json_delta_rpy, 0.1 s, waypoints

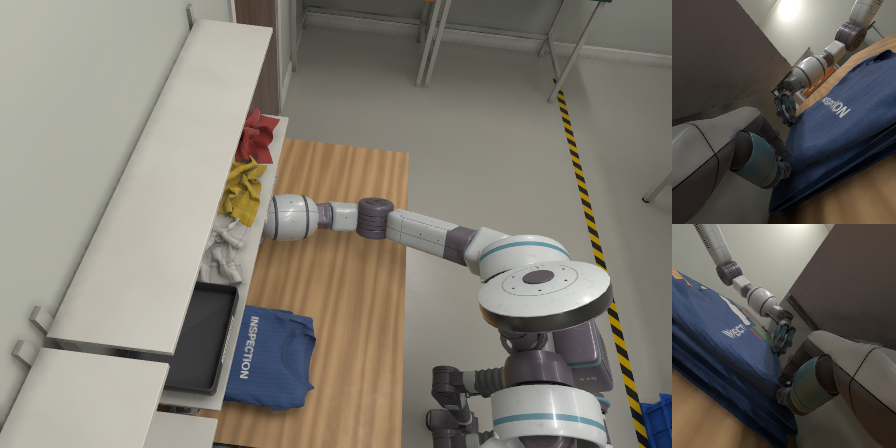R 927 -117 853, 24 57 -79, -6 82 57, 0, tips 21 50 152, 30 69 155, 6 66 152. L 923 120 855, 27 -49 -83, -4 85 -52, 0, tips 21 -53 151, 31 -72 155, 6 -65 152. Base. Camera 585 519 2194, 1 -59 -81, -99 -10 7

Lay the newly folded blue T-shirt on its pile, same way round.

{"right": {"position": {"x": 14.1, "y": -0.6, "z": -2.0}, "thumb": {"thumb_x": 2.8, "thumb_y": 19.1, "thumb_z": -7.4}, "index": {"index_x": -1.0, "index_y": -16.8, "index_z": -7.1}, "middle": {"middle_x": 0.4, "middle_y": -3.4, "middle_z": -1.8}}, "left": {"position": {"x": 16.1, "y": -0.4, "z": -2.0}, "rotation": {"roll": 0.9, "pitch": 0.1, "yaw": 0.2}, "thumb": {"thumb_x": 1.7, "thumb_y": -6.0, "thumb_z": -2.0}, "index": {"index_x": -0.8, "index_y": 10.6, "index_z": -3.8}, "middle": {"middle_x": 0.0, "middle_y": -0.9, "middle_z": 1.0}}, "base": {"forward": -0.4, "left": -0.1, "turn_left": 0.0}}
